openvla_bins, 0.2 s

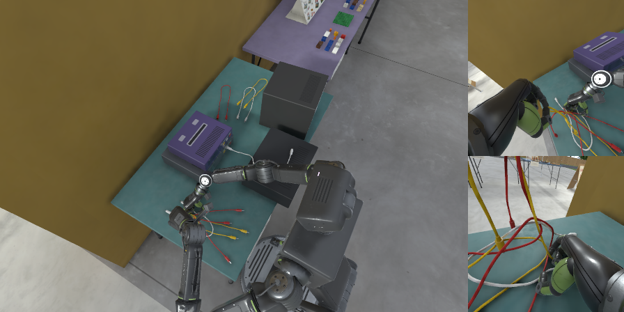R -201 305 1432, 12 84 54, -96 24 -15, 23, tips 16 20 106, 17 73 107, 7 43 74, -10 40 66, -21 39 59. L -193 243 1143, 7 27 96, 82 53 -21, 0, tips 17 -39 107, 19 -51 108, 7 -45 63, -10 -44 56, -22 -42 50. Base. Camera 1391, 0 -51 -86

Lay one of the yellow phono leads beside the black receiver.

128 128 128 128 128 128 62 128 128 128 128 128 128 128 128 128 128 128 128 128 129 129 128 128 128 128 128 128 1 128 128 128 128 128 128 128 128 128 128 128 128 128 128 128 128 128 128
